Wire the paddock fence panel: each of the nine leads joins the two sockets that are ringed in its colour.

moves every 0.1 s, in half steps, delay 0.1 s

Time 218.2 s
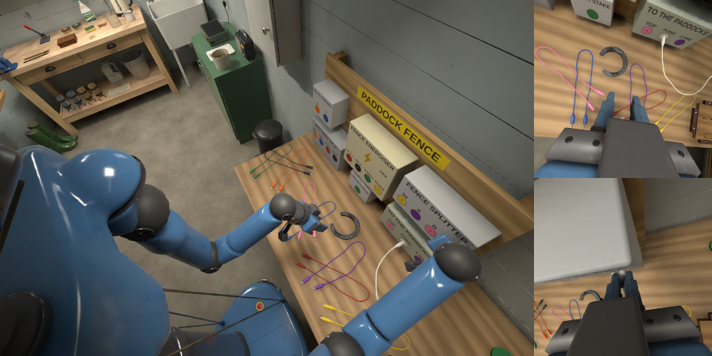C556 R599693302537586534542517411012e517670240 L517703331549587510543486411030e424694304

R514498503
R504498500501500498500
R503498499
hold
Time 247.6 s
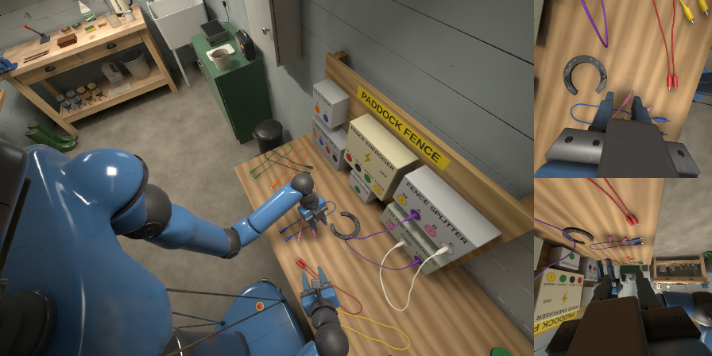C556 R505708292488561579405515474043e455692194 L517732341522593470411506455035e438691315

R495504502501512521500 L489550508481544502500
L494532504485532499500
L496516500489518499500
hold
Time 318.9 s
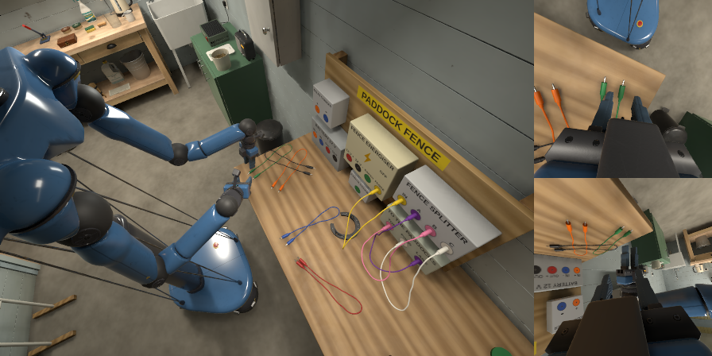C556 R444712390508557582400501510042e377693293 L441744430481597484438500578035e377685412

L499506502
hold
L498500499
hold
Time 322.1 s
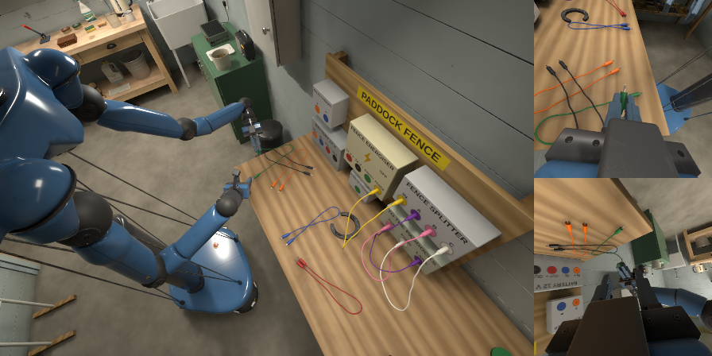C556 R443712390508557582400501510042e377693293 L455727440523557421404502473011e384674435

L544408524461476485500
L543396522461486480500
L538392517460490477500
L528386507456490476500
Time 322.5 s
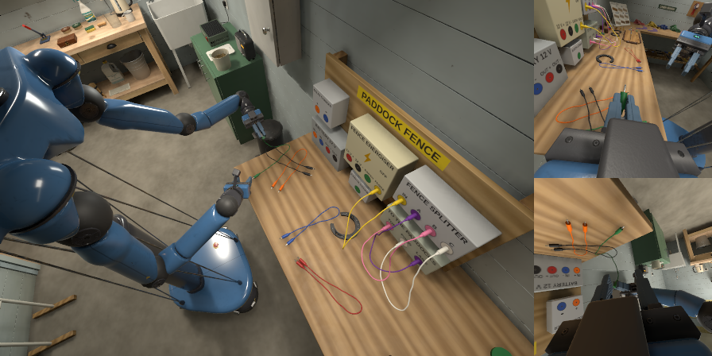C556 R444712390508557582400501510042e377693293 L465703446544524414411503455011e384670441

L518384496456490476500
L504384484456490476500
L493386474456492476500
L481390466458492476500
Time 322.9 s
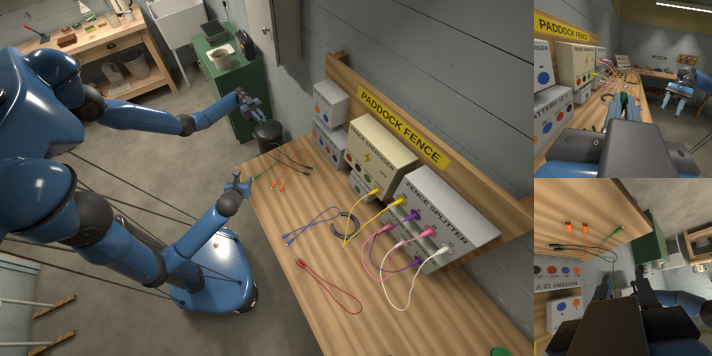C556 R443712390508557582400501510042e377693293 L467681444552492415415503448011e382673439

L472394459462492478500
L463400454467494481500
L457402451471496485500
L454400450482498491500
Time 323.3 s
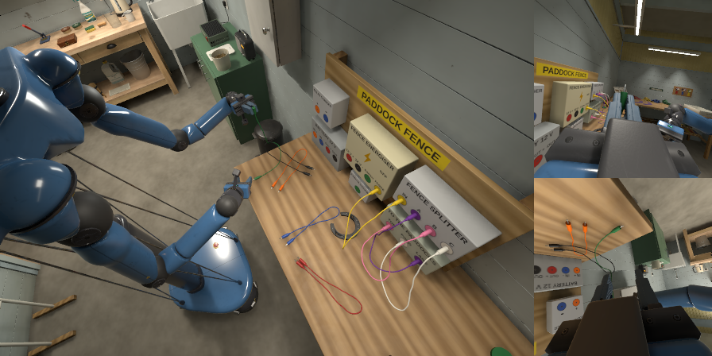C556 R444712390508557582400501510042e377693293 L461658436553463423418501443011e373683428

L451398450492500494500
L451396455
L456392459498500499500
L466392469
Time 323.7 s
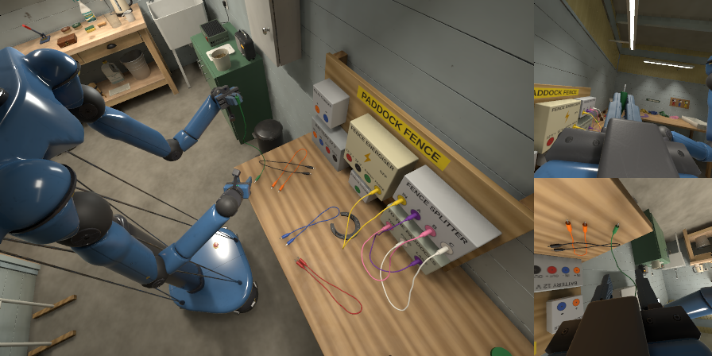C556 R443712390508557582400501510042e377693293 L451636426552457426418500443011e365688419

L477394479
L488396489
R500502500 L496398495
R498510499501500498500 L499404497
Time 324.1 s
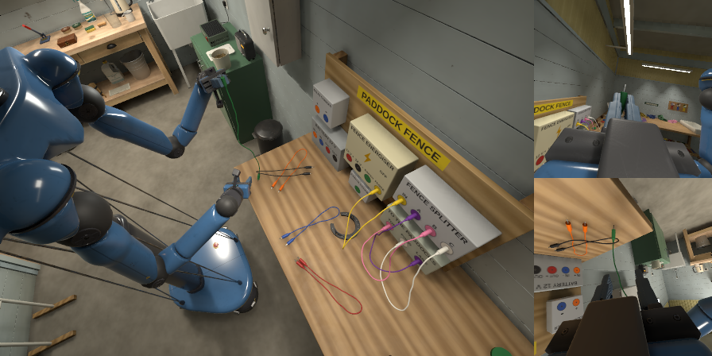C556 R443712390508557582400501510042e377693293 L446613422552457426418500443011e367687422

R499524497503502499500 L500412500
R497544496503502499500 L498440499
R496562498503502499500 L498474499
R495582506 L500516500
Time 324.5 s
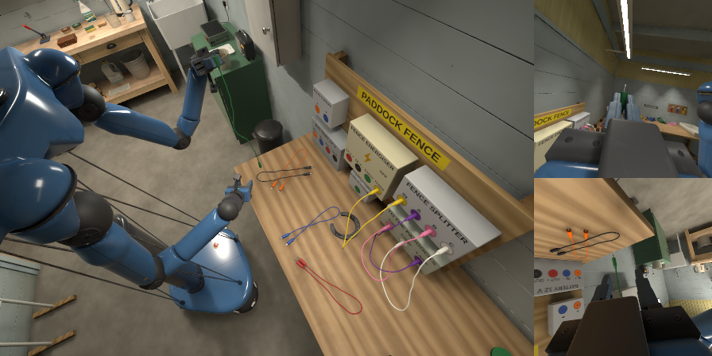C556 R443720389509556582401501510042e375693292 L446597422552456426418500443011e375681429

R496592512499500502500 L500550500
R497586519497498501500 L500566500
R498570521497498501500 L500566500
R499550520497498501500 L500552500
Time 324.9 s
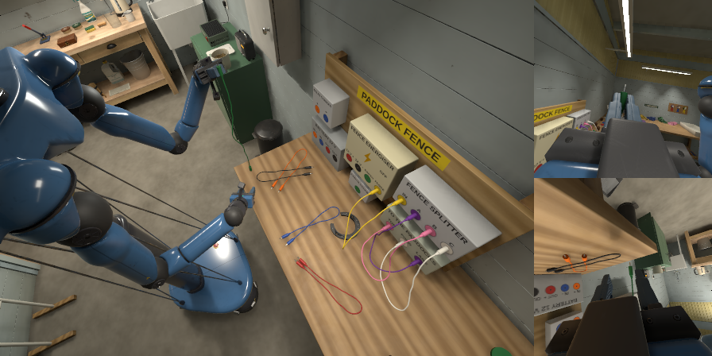C556 R442738392508556582400500510042e377693292 L446608422552456427418500443011e371684425

R499530515497498501500 L498534499
R501512507 L499516497
R499502502
hold
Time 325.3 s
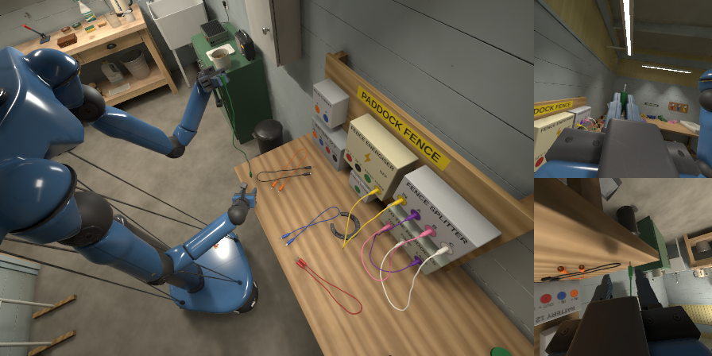C556 R442744395507557582400500509042e380693295 L447614422552456426418500443011e368686422

hold
hold
hold
hold
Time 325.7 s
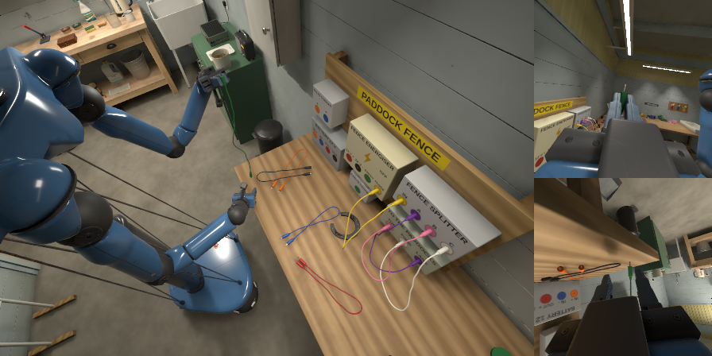C556 R442744395507557582400500509042e380693295 L447614422552456426418500443011e368686422

hold
R501502507501500503500 L498500499
R501506516503500504500
R498508530502500505500
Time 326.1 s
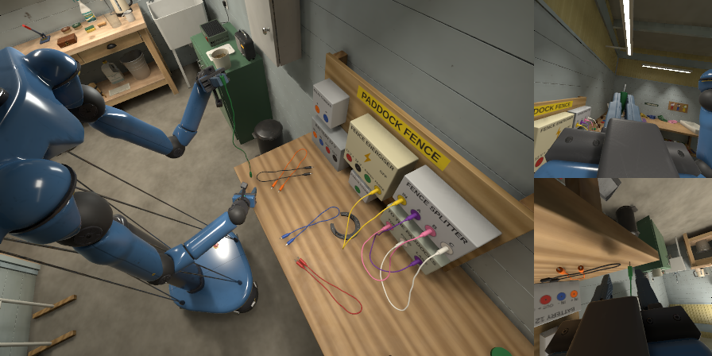C556 R442745396507557582400499509042e381693295 L446614422552456426418500443011e368686422

R496508543502500505500
R496510547502500505500
R497512550501500507500
R496510552501498507500
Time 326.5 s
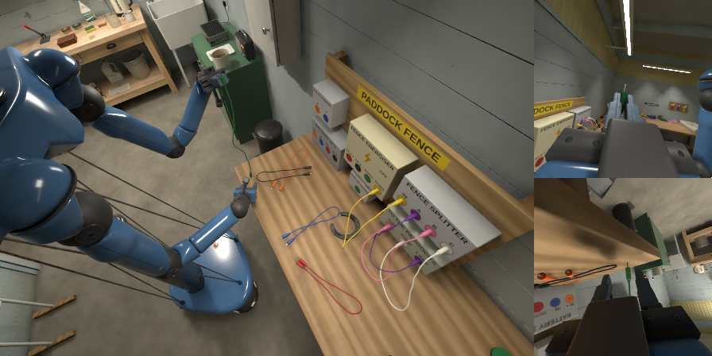C556 R441747406504556583401494509042e385694300 L446614422552456426418500443011e368686422

R497508550502498505500
R498508548502498505500
R497506546502500505500
R498504535500500504500
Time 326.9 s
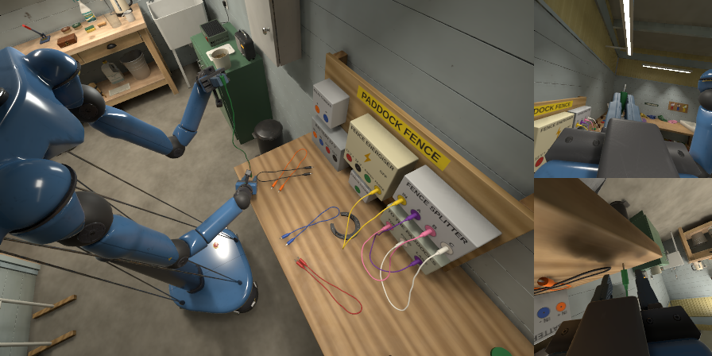C556 R441749417501555583401490508042e392693307 L446614422552456426418500443011e368686422

R500502522500500504460
R500500509499502502460
R501498503500502500460
hold
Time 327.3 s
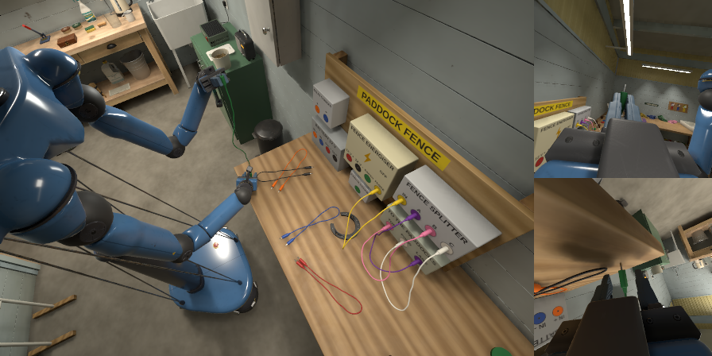C556 R441750421500556583401488509038e395693312 L446614422552456426418500443011e368686422

R501500498500500500469
hold
R498500499
hold
R498498499501498498500 L501500498
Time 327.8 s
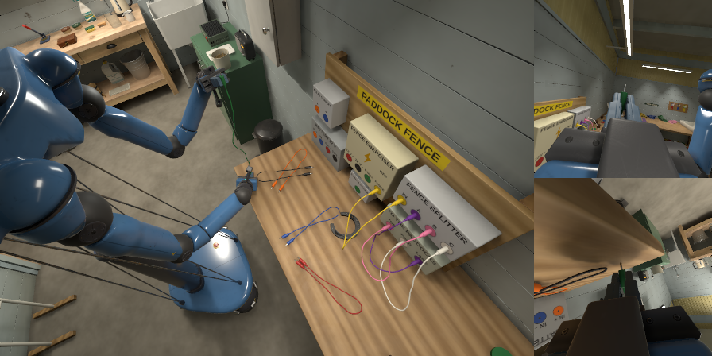C556 R441749421500555583401488509011e395693311 L446614422552456426418500443011e368686422

R502488496503496495500 L505510494500500504500
R505474491504494488500 L511522488501500512500
R505456482505488478500 L518536478505502521500
R505440473506480467500 L523550469507502526500
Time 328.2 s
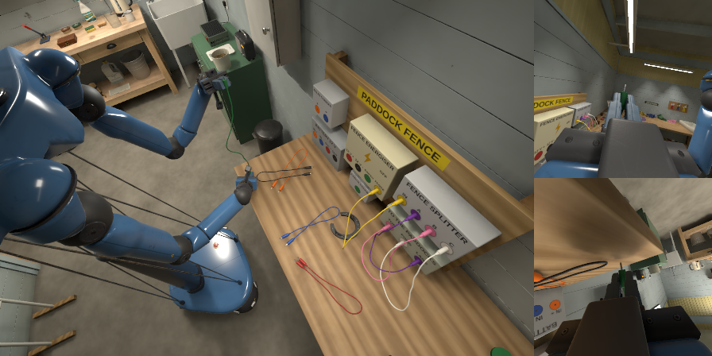C556 R442744419501553585400497503011e393693309 L449619419555462425418494443011e367687420

R507428461504472453500 L526568462508500533500
R508420450503466441500 L529582456510498543500
R509420442499462432500 L529596456510496550500
R511424434496460428500 L524606456511494553500
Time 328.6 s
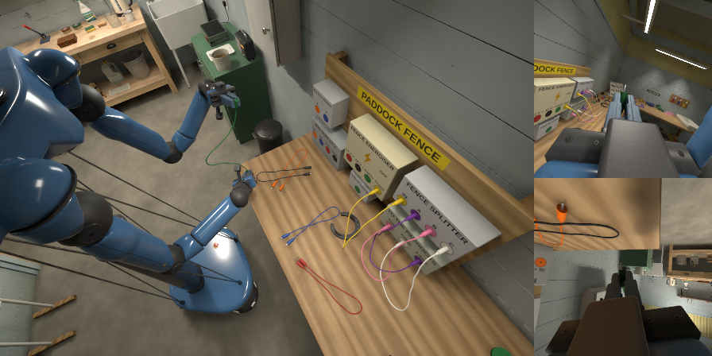C556 R443730410502551586407532483011e388694303 L454633411563481424422476442011e365689417

R511428429492458427500 L518612460510490555500
R514434429490460427500 L511616465511488557500
R516440429485460427500 L503618472512486560500
R519446431483458428500 L494618477512482560500
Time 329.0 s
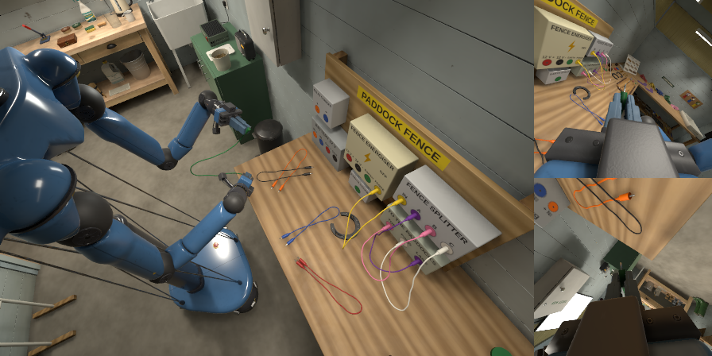C556 R446714395505555584446572456011e382694296 L458659403569515429443451434011e360691410

R523452438479456431500 L486616484511478557500
R526460444477456435500 L479612492513476554500
R529468456475454438500 L473600500513476549500
R532476469475452443500 L468586506513476545500
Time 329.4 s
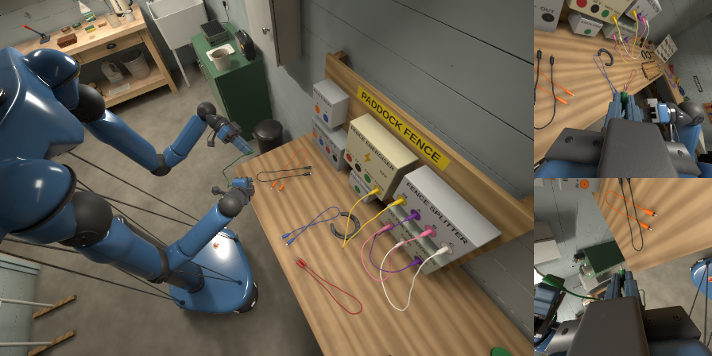C556 R451704381509563577504577436011e380693297 L455684400566549443478440423011e353693404

R531484480477454452500 L469570509512476538500
R528488489481460463500 L473556509510480530500
R521492495486472475500 L478540509507484522500
R514496498490482484500 L483526507506490514500
